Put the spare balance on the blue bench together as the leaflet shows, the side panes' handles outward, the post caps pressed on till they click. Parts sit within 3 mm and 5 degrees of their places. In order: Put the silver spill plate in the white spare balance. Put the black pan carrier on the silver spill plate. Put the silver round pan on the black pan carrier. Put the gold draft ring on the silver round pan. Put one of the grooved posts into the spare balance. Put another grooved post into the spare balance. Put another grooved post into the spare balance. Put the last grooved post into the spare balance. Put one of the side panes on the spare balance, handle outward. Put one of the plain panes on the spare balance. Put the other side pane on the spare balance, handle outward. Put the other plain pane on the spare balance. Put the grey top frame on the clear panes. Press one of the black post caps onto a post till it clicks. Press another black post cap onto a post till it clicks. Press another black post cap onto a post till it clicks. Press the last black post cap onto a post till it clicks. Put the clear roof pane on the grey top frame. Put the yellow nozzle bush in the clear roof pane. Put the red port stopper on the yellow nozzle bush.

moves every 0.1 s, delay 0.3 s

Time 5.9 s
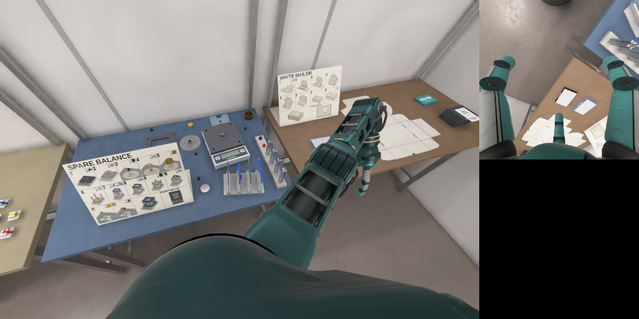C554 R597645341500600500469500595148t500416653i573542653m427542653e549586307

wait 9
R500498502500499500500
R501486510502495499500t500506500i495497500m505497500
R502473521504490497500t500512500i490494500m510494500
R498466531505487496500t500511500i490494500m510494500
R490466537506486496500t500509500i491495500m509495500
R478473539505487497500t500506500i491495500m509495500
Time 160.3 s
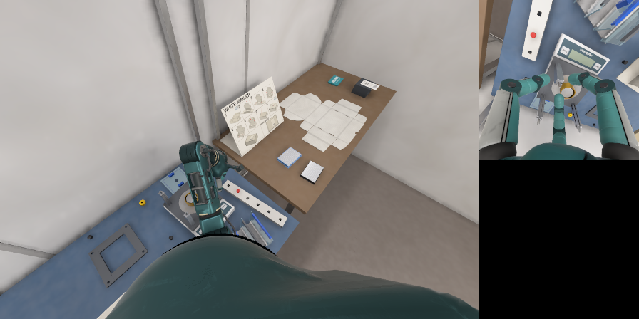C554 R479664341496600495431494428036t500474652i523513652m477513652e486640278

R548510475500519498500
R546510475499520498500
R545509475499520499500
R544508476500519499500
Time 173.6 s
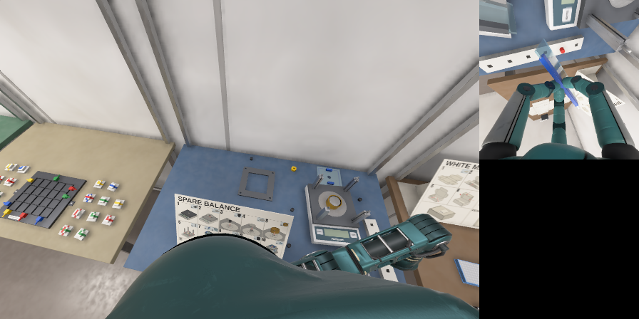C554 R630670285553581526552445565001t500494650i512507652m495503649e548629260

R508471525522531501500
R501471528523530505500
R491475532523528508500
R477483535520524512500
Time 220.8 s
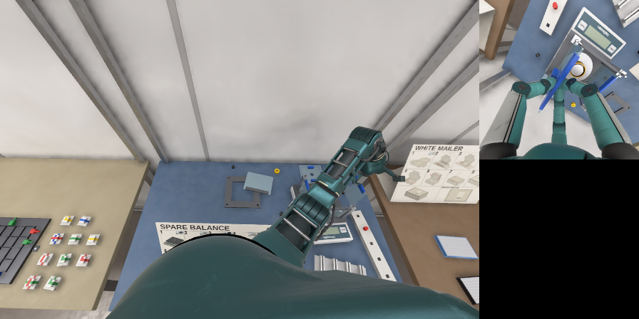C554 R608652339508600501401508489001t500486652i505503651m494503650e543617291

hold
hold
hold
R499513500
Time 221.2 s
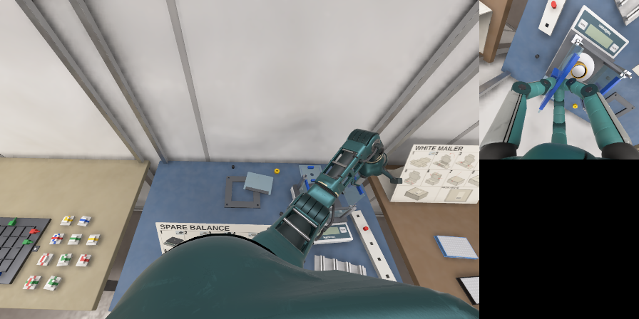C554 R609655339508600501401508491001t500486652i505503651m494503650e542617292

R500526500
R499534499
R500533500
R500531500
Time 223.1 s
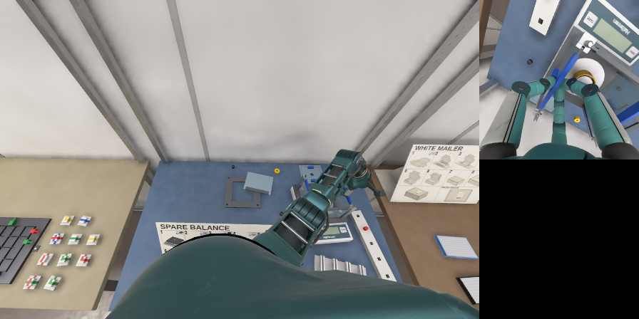C554 R609677340508600501401508491005t500484653i507504652m493504651e541619290

Rt500494500i510506501m492505502
Ri510506501m492505502
Rt500500501i506503501
R500498500t500502500m497502501
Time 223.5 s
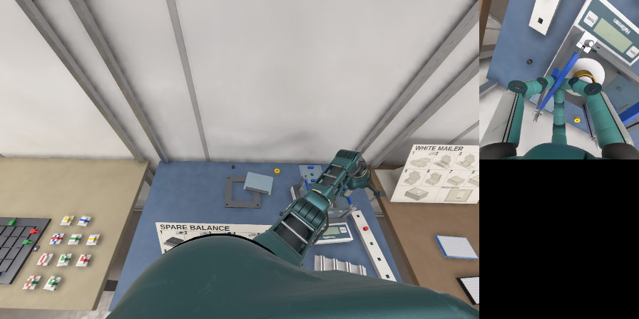C554 R609677339508600501401508491013t500480652i510506651m490506650e541619290

R500489500
R500480500
R499484500t500501500
hold
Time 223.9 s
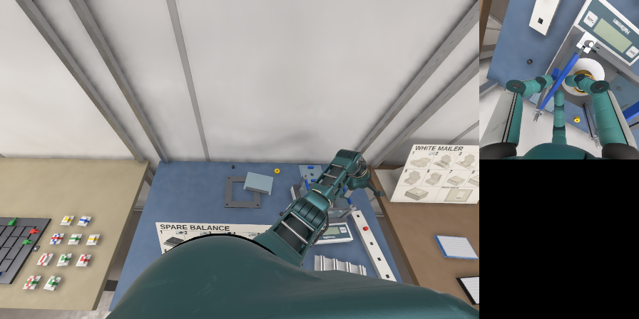C554 R609676339508600501401508491025t500478653i518510653m483510652e541619290

hold
hold
hold
R488495510t500495500i504503500m495503500
R475490521501501500500t500489500i509505500m490506500
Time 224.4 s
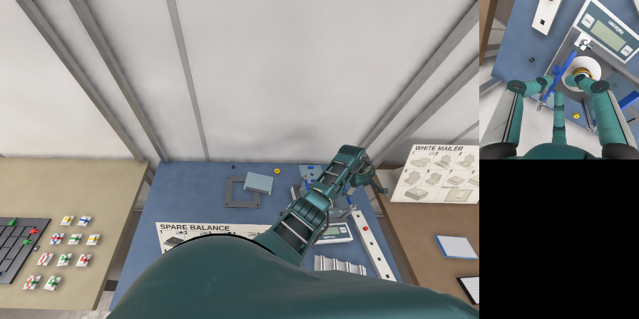C554 R609671340508600501401508491024t500480653i518510653m483510652e541619290

R466487530t500484500i513508500m486508501
R463487534501501500500t500483500i516509500m484509501
R462488536t500483500i516509500m484509500
R461490534500502501500t500483500i516509500m484509500
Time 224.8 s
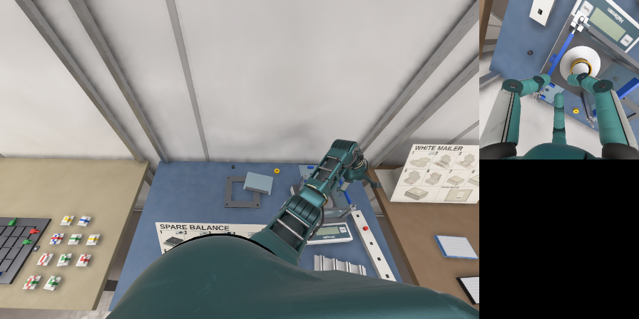C554 R602669345508600502401508492038t500472653i523513653m477514652e538620292

R459492533499502502500t500482500i516509500m484509500
R458496530499502502500t500482500i517510500m484509500
R455503525499502502500t500482499i516510499m484509499
R452511518499503502500t500482499i516509499m484509499
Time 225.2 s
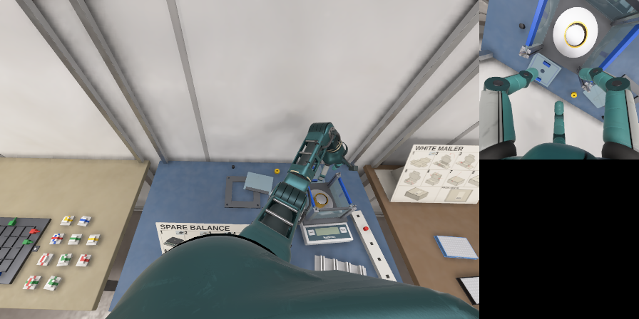C554 R586664360508600502400508494082t500450653i542524653m458525653e531617300

R452517511500503502500t500484500i516509500m484509500
R453522506500503502500t500489501i513508500m487508500
R453524502500503502500t500493501
R453524499500503501500t500495500
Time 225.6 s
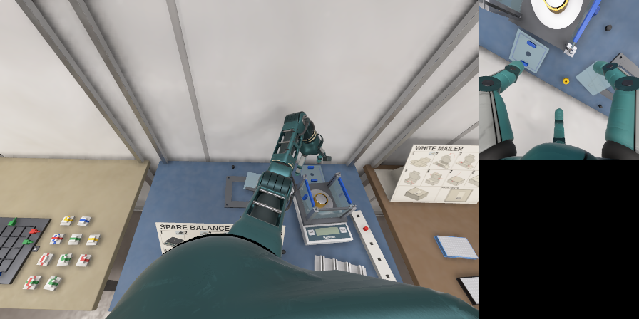C554 R566666369505600500400505498129t500426652i562536653m438536653e523614307

R453523497500503501500t500498499
R452523496499504501500
R452523493499504501500
R452522490499503502500
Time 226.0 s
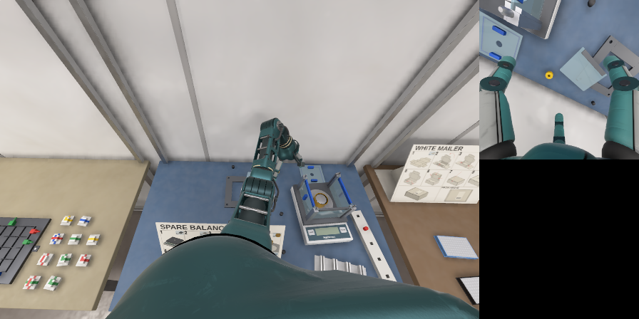C554 R548675370504600500400504502148t500416653i573542653m427542653e512619306

R453520488500503502500
R453520486500503501500
R453520485500503501500
R453520484499503501500
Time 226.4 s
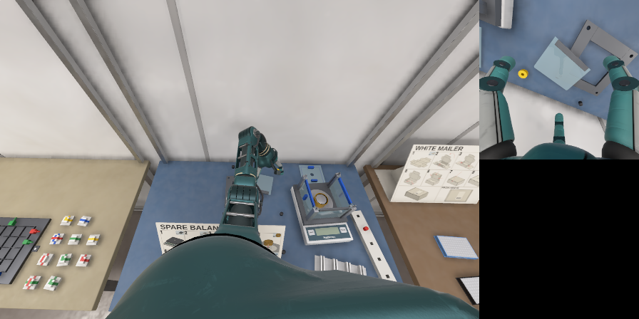C554 R525686367502600499400502508148t500416652i573542653m427542653e502624303

R455520482500502501500
R457520481500502501500
R464517483
R473512487500501501500
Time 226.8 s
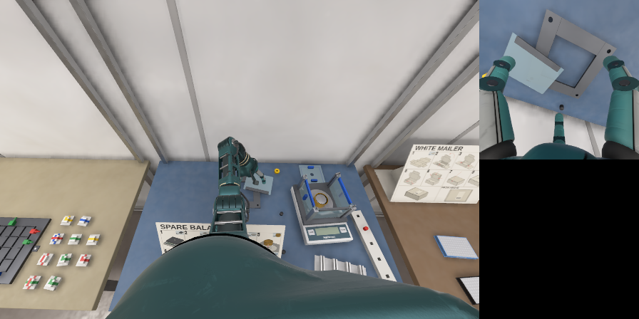C554 R505695360501600499401502512148t500416652i573542653m427542653e493629298

R486507492
hold
R500500500
hold
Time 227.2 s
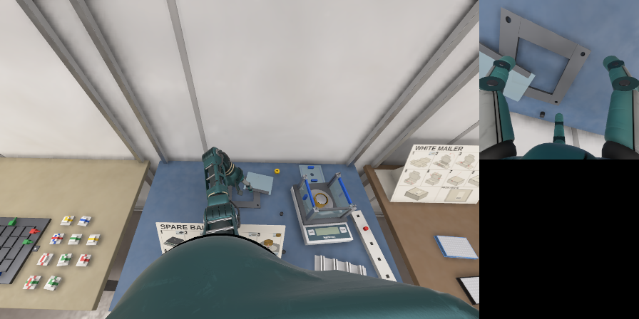C554 R491701353501600500401501514148t500416652i573542653m427542653e487632293

B500500499
B503500491
B507500475
B512500460
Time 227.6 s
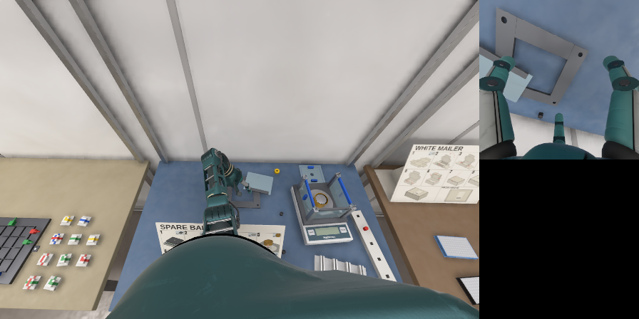C554 R491701353500600500401500514148t500416652i573542653m427542653e486633292

R502501502 B516499448
B519499440
B520499438
B519499440
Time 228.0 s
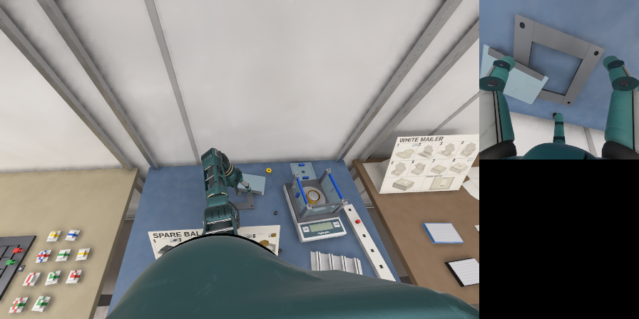C554 R491701354500600500401500514148t500416652i573542653m427542653e485633292

B516499446
B512500456
B508500471
R499499499 B503500486
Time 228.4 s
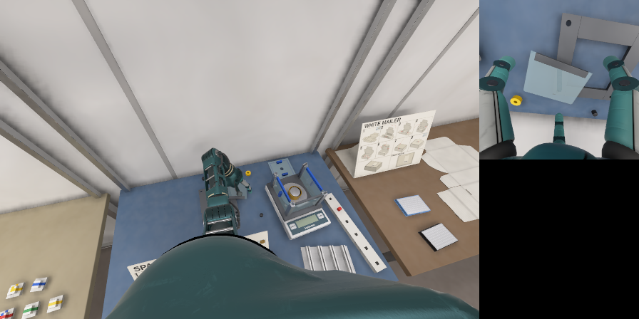C554 R491701353500600499401500514148t500416652i573542653m427542653e485633290

hold
hold
hold
hold
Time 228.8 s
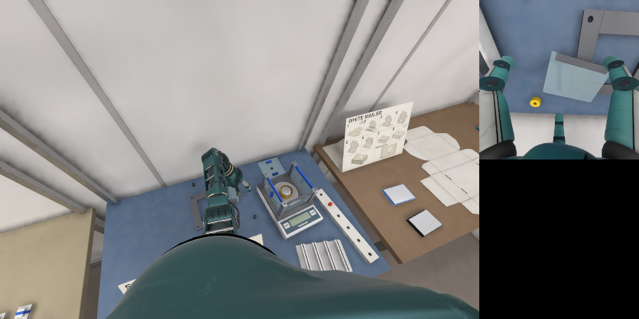C554 R491701353500600499401500514148t500416652i573542653m427542653e486633292

R500501501
hold
hold
hold
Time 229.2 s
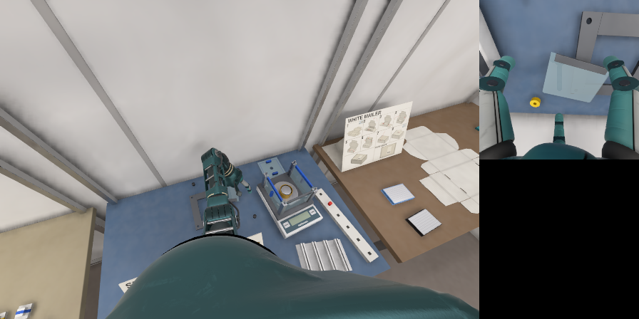C554 R491701353500600500401500514148t500416652i573542653m427542653e486633292

R493501501500496500500
R487503503500491500500
R482504504500487500500
R481505503500486500500
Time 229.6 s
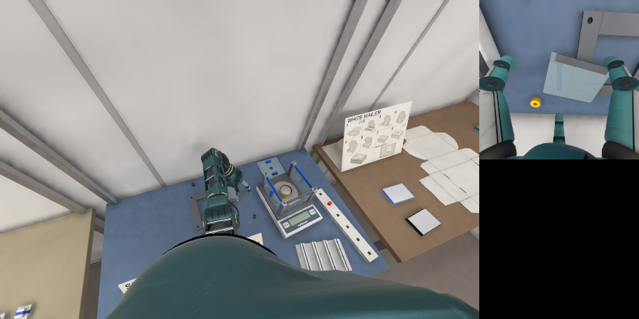C554 R491701353500600500401500514148t500416652i573542653m427542653e486633292

R484504502500488500500
R490503500501492500500
R495501500501496501500
hold
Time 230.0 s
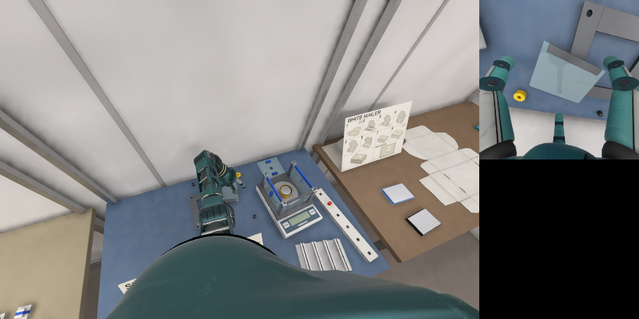C554 R483703354501600499400501495148t500416652i573542653m427542653e483632292

hold
hold
hold
R500510500
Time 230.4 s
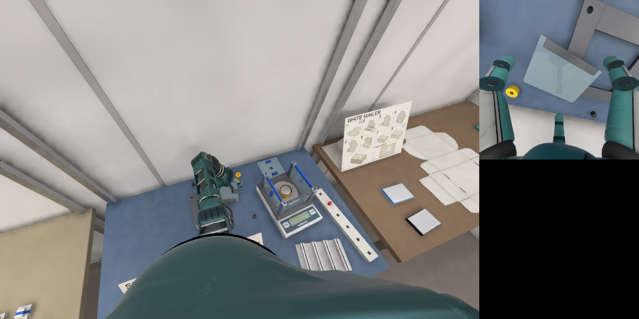C554 R481704355500600500401500490148t500416652i573542653m427542653e482633291

R500519501
R500521502
R500519502
R500516501500500499500
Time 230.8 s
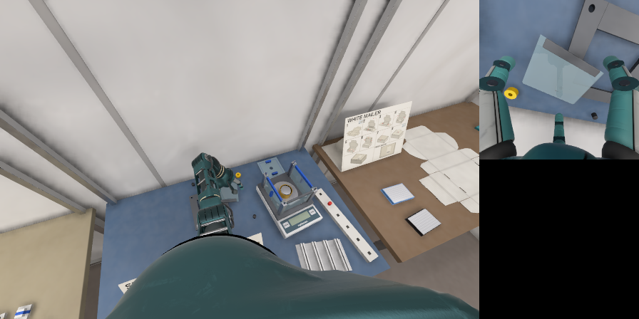C554 R481707355500600500401500490148t500416652i573542653m427542653e482632291

R500513500
R500507500
hold
hold
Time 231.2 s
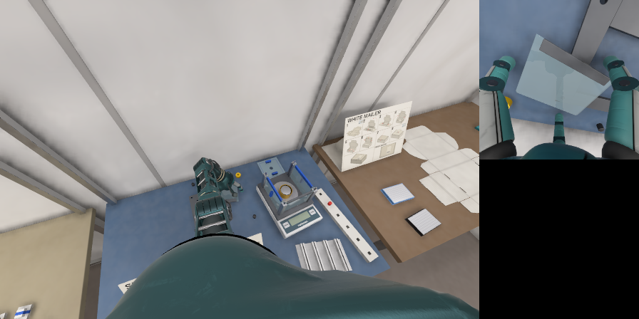C554 R481714355500600500401500490148t500416652i573542653m427542653e481629296

Rt500504500i497498500m502499500
Rt500509500i492496500m507496500
Rt500512500i490494500m510494500
Rt500510500i490494500m510494500
Rt500507500i489494500m510494500
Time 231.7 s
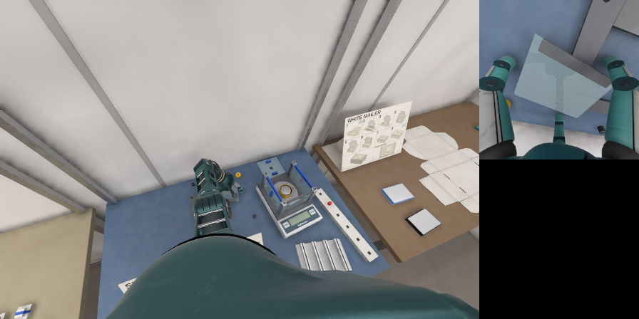C554 R481715356500600500401500490148t500417652i573542653m427542653e480627298

Rt500505500i495497500m505497500
R500501500t500504500i499499500m501500500
Rt500499502i491495502m509495502
Rt500506503i480489502m520489502
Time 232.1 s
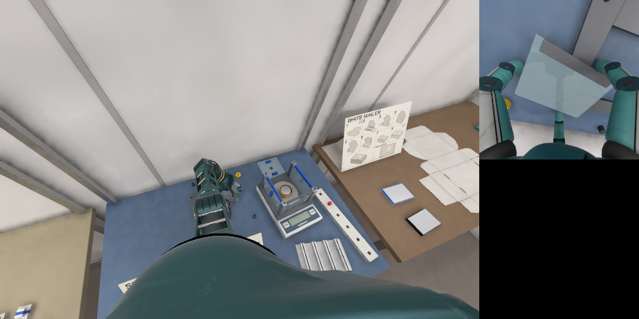C554 R481715356500600500401500490128t500429652i563537652m437537652e480627298

Rt500514503i472484501m528484501
Rt500515501m526485500
hold
hold
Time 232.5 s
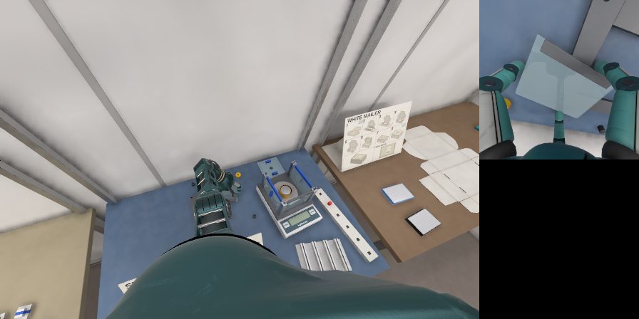C554 R481715356500600500401500490124t500430653i561535652m439535652e480627298

Rm526485500
Rt500512501
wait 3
R500497499
R500493499
R499487500
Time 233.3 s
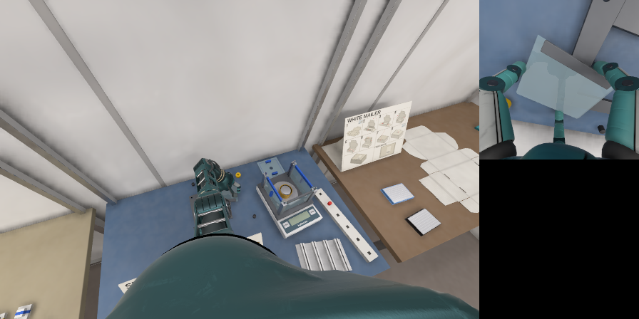C554 R481715356501600500401501490120t500433654i560534652m440535653e480627298

R500484500
R500481500
R500482499
R500488500
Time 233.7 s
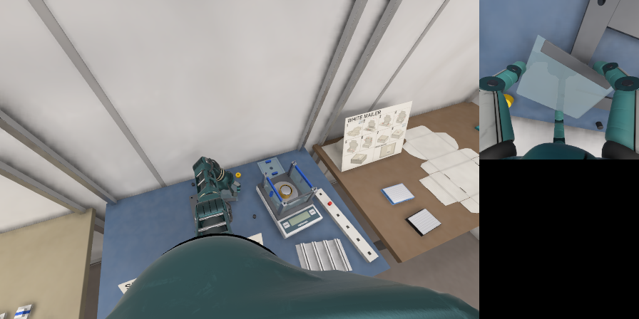C554 R481711355501600500401501490120t500433654i560534653m440535653e481629295

hold
hold
hold
hold
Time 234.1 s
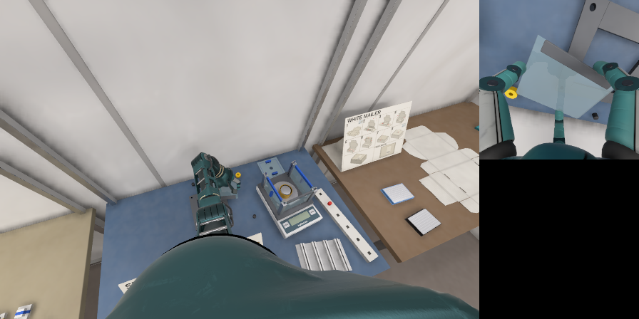C554 R481705355501600500401501490120t500433654i560534653m440535653e482632292

R500491500
R501481501
R506471506500501500500
R513466512500502500500
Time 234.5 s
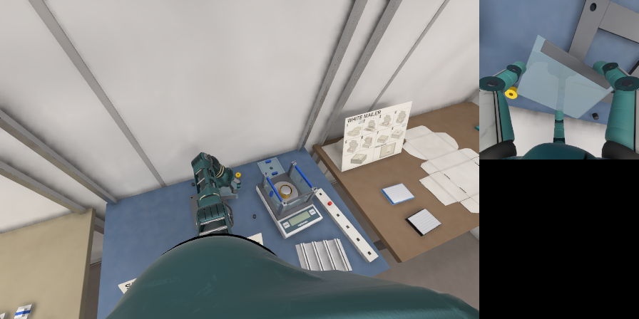C554 R481705355501600500401501490120t500433654i560534653m440535653e482632292

R520462518500503500500
R526462520499504500500
R530461520499505500500
R532462517500505500500
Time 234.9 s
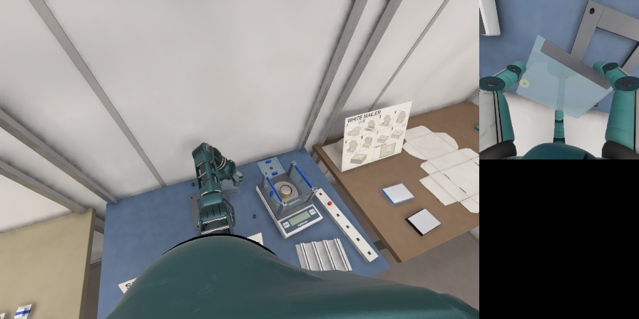C554 R485692359501600500400501492120t500433654i560534653m440535653e483632293

R534463512500504500500
R536464507500504500500
R540468501500504500500
R544474496500504500500
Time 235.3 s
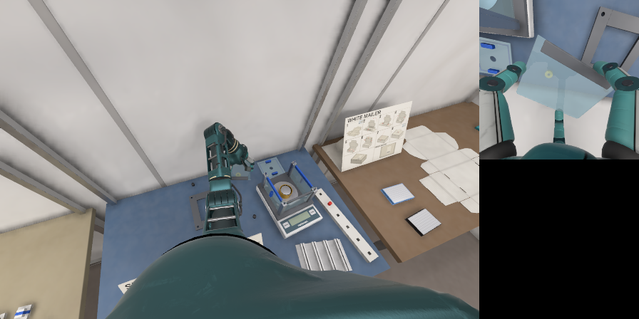C554 R498676367500600500400500499120t500433654i560534653m440535653e488626300

R547482491500505500500
R549488488500505500500
R550494485500504499500t500511500i473484500m527485500
R549497484500504499500
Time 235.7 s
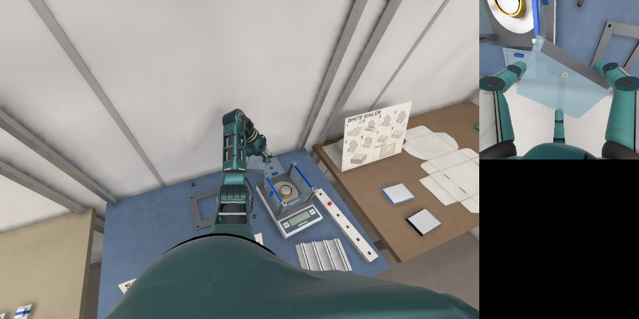C554 R516663367500600500400500504120t500433654i560534653m440535653e496623304

R549500483500504500500
R547501483500504500500
R540501485500503499500
R531500489500503499500
